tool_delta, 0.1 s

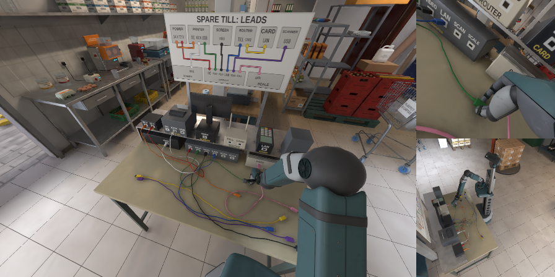R 257 751 450, -9 100 3, 25 -1 97, 5, tips 16 31 125, 16 58 126, 7 44 64. Base. Head 32 42. Camera 766, 0 67 74, 100 0 0

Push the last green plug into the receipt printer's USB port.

R503502501501490486495t501512497i502489497m500501499 B500500500
